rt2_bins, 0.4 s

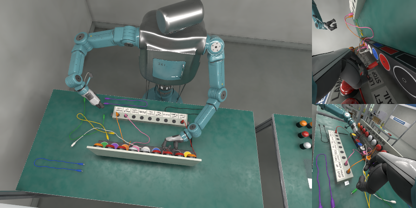R 370 -395 189, -16 20 -97, 76 65 0, 9, tips 18 30 106, 18 65 108, 7 44 74. L 616 42 99, 86 -26 -44, 27 96 -4, 0, tips 18 -38 107, 19 -51 108, 6 -43 69. Base. Camera 841 -40 1293, -42 -1 -91, -10 99 3

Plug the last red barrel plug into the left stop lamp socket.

0 128 128 128 128 128 128 230 128 128 128 128 128 128 128 128 128 129 128 126 118 100 128 255 128 128 128 128 128 128 128 128 128 128 128 128
